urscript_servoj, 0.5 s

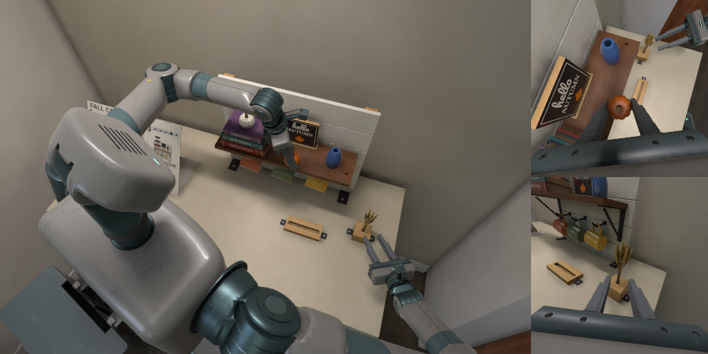R joints 48 60 -101 88 51 25 9, 598 -293 102, 63 68 -37, 73 -68 0, 40. L joints 74 30 -79 115 68 -84 37, 578 44 314, 21 -22 -95, -71 -70 0, 52. Torso joints 844. Base. Camera 9 -317 1200, 43 36 -83, 62 -79 -2
servoj([0.8406, 1.0473, -1.7637, 1.5356, 0.8892, 0.4333, 0.1655]) # right
rq_move(175) # right
servoj([1.2910, 0.5288, -1.3740, 2.0042, 1.1896, -1.4678, 0.6402]) # left
rq_move(151) # left
set_torso([0.844])
set_base([0.000, 0.000, 0.0000])

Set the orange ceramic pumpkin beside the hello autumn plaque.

servoj([1.2695, 0.5466, -1.3716, 1.9047, 1.1665, -1.4241, 0.5760]) # left
rq_move(170) # left
set_base([0.000, 0.000, 0.0002])
